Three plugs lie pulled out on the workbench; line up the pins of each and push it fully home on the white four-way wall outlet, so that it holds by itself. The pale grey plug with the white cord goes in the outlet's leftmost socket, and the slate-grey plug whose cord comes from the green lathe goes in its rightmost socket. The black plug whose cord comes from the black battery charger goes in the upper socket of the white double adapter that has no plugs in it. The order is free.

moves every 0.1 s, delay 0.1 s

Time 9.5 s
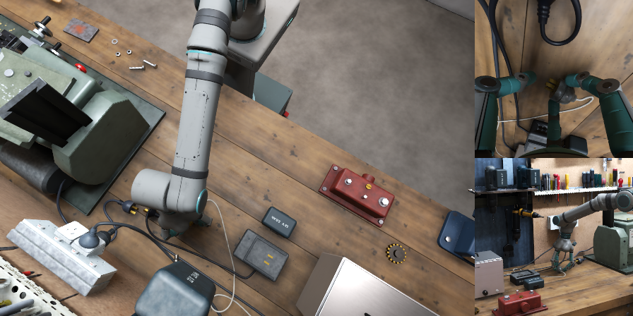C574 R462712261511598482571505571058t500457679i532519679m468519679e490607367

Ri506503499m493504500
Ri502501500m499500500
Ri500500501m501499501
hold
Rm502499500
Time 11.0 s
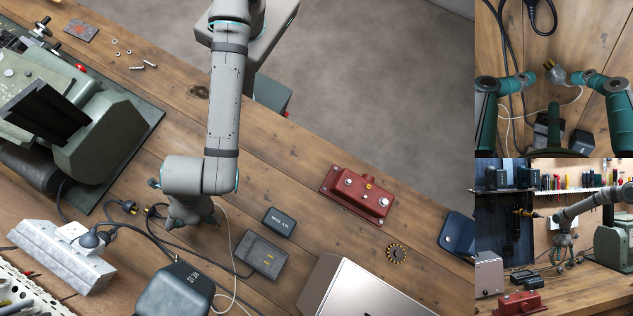C574 R468701265489598481581520555064t500457679i535521679m465520679e501596377

R517495505499512511500
R516495506499512510500
R516495505499512510500
R515496504500511510500
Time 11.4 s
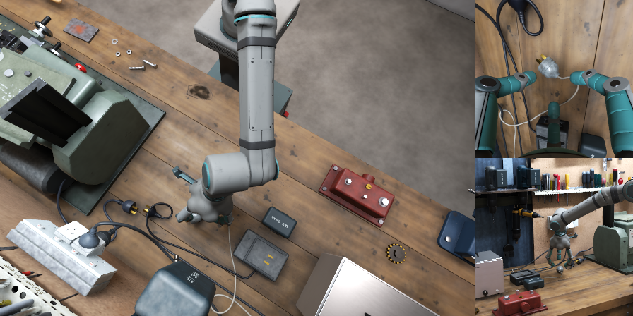C574 R475698267471594483586534539064t500457679i535521679m465520679e508594380

R509498503500506507500
hold
hold
hold
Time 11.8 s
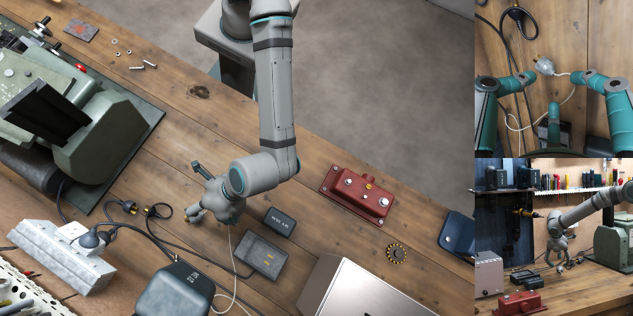C574 R478697268462591485585541533064t500457679i535521679m465520679e510595379

R499502500497501507500
R498504499495501514500
R499506499494500516500
R499506498494500516500
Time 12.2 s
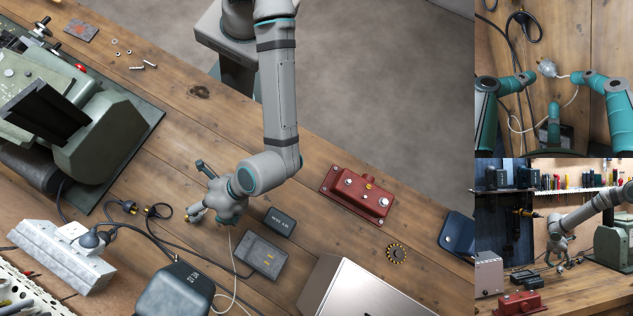C574 R477698268450584482579554530064t500457679i535521679m465520679e513596380

R498506498494500517500
R498505498493500517500
R498506499493500517500
R498508499493500516500
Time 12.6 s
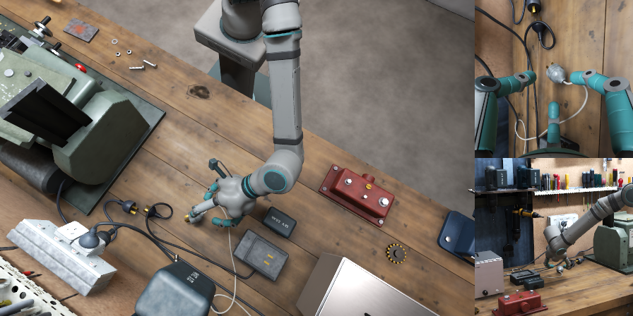C574 R475700267430567475563574523064t500457679i535521679m465520679e516600378

R496516498494500516500
R493523497494500516500
R493522498495500512500
R495517499497500507500
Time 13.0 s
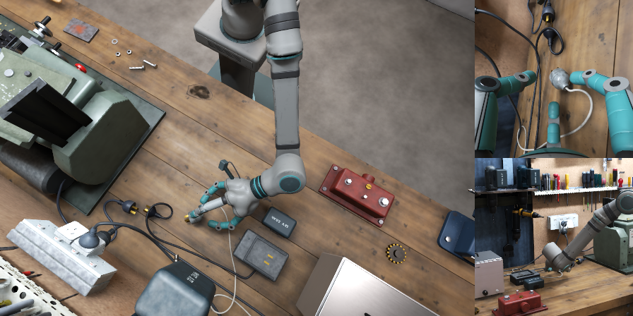C574 R473707266416546470543589516064t500457679i535521679m465520679e518610372

R497511499
R499509500
R500504499
hold
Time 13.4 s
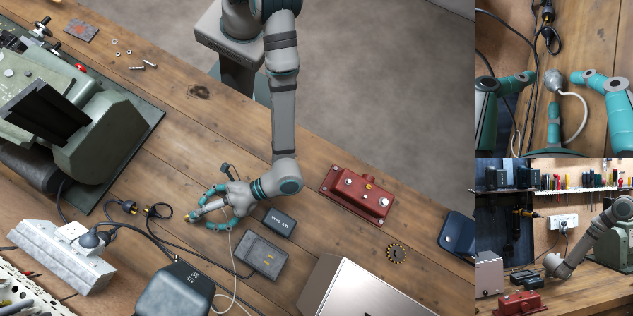C574 R472711265415542469540591514063t500457679i536520679m465520679e518613370

Ri499502500m499502501
Ri499503500m498503501
Rt500510500i488497501m510496501
Ri490497502m509496502
Ri493498502m508497502
Ri496499501m504499501
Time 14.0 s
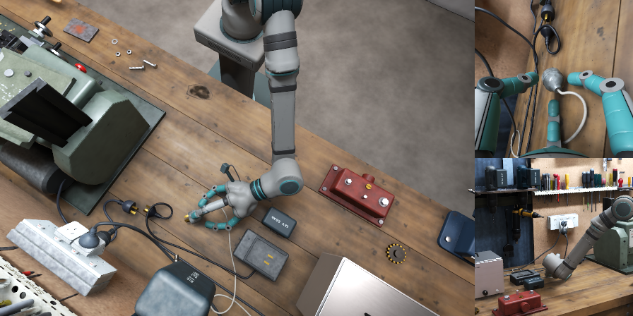C574 R472712265415542469540591514047t500465679i528517680m472517681e518613370

Ri496499500
Ri495499500
hold
hold
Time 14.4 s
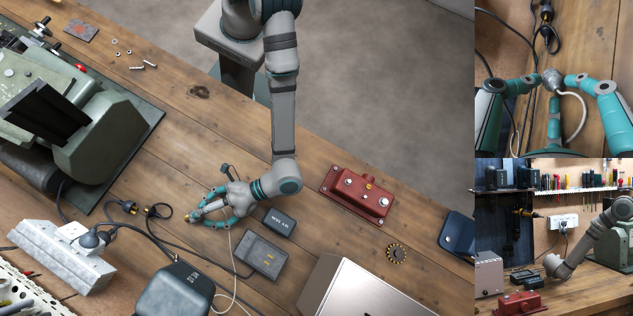C574 R472712265415542469540591514042t500467679i524516681m474516681e518613370

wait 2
Ri490492498m509494500
Rm510493500
Rm511492498
Rm508494497
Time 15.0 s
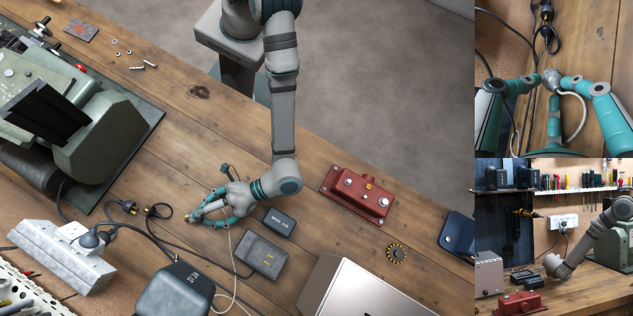C574 R472712265415542469540591514029t500467679i515510680m481512682e518613370

hold
Ri497498499m508496496
Ri496497498m510496495
Ri494496497m511496494
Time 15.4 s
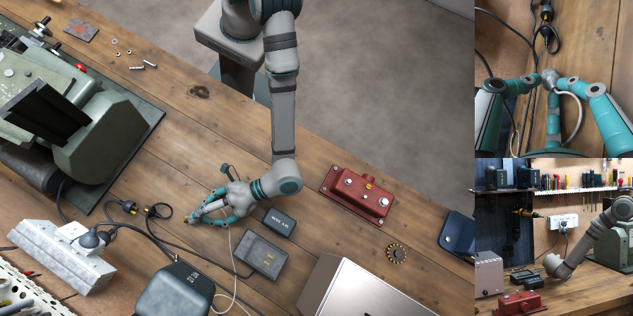C574 R472712265415542469540591514024t500467679i515508680m486507679e518613370

Ri492497496m511497495
Ri490498495m509499496
Ri487499494m508500497
hold
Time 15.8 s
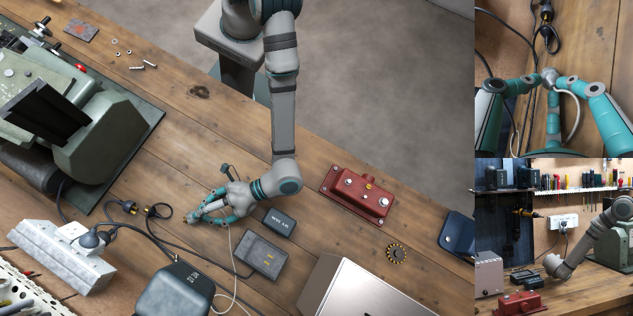C574 R472712265415542469540591514021t500467679i515506680m489506678e518613370

Rt500513500i489496496m508496497
Rt500510503i485494494m514493494
Rt500510503m514494494
Rt500512500m517495491
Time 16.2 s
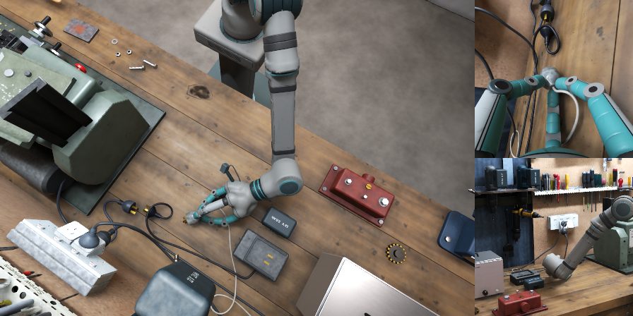C574 R472712265415542469540591514014t500476681i513505680m489504679e518613370

Rt500512500m521496487
Rt500514499m522497487
R499501501t500518496m522497487
Rt500511493m504497497
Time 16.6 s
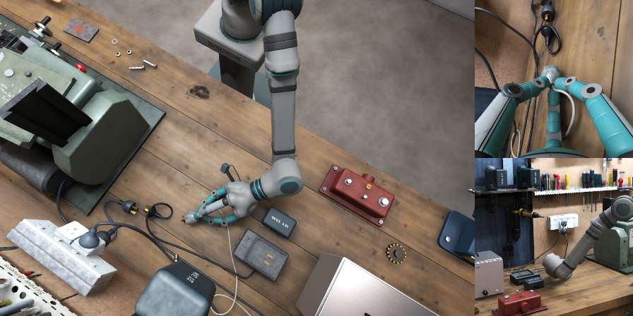C574 R472711265415542469539591514007t500482684i512506680m492505678e518613370

Rt500509493m507494494
Rt500505494m508491492
Rt500512491m511489490
Rt500519487m515488488
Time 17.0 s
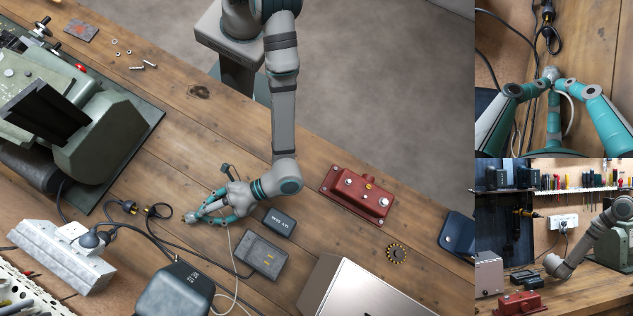C574 R472711265414542469539591514007t500483681i510506680m490505678e518613370

Rt500525484m517488487
R500500500
R500493501
R500485501
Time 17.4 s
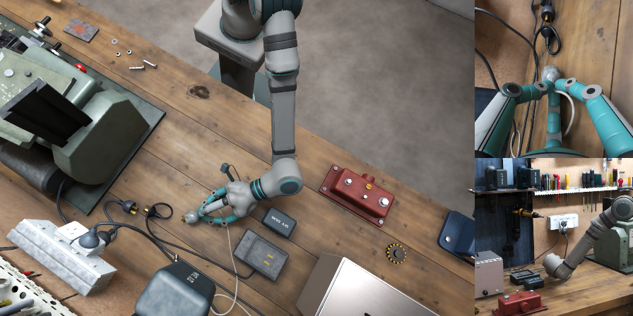C574 R472711265415542469539591514003t500490676i511507680m491506678e518612370

R502481502t500501503m506496497
R503480504t500504503m510493494
R503481504t500508500m514489490
R502482503t500505501m517487488
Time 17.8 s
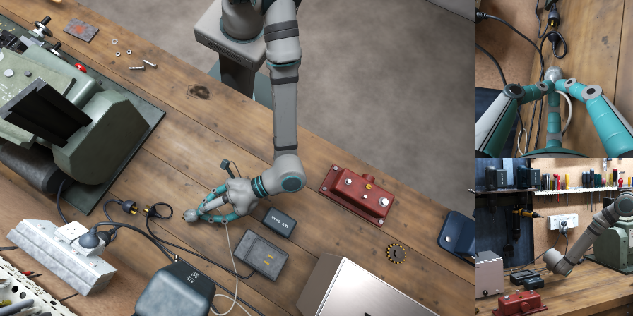C574 R473703267415542469540591514002t500491680i509507680m490507679e518607374

R501490503t500504500i489494494m516486488
Rt500502499i488493494m515485488
hold
hold
